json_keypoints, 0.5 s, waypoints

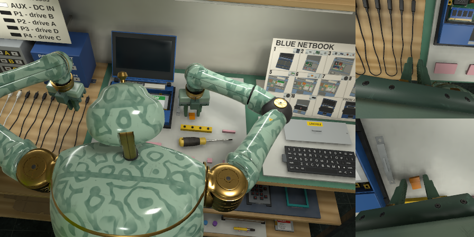R 515 -147 866, 0 1 -100, 13 -99 -1, 38. L 419 273 969, 6 -1 -100, -17 -99 0, 12. Base. Camera -246 -124 1842, 60 3 -80, 8 -100 3
{"right": {"points": [514.9, -147.9, 985.9, 511.8, -118.1, 866.1, 519.2, -175.7, 865.7]}, "left": {"points": [411.8, 273.3, 1088.4, 415.9, 256.8, 968.6, 421.2, 288.4, 968.7]}, "base": [0.0, 0.0, 0.000]}

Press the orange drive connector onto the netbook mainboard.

{"right": {"points": [515.0, -147.6, 996.8, 514.3, -136.7, 876.9, 516.9, -156.5, 876.7]}, "base": [-0.2, -0.1, 0.000]}
